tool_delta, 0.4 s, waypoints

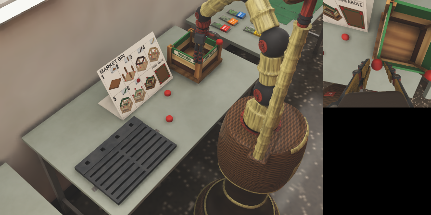R 205 1311 1543, 0 100 1, 41 -1 91, 46. Base. Camera 2306, 0 75 67, 100 0 0

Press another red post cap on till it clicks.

R500500486501500500500 B500500500
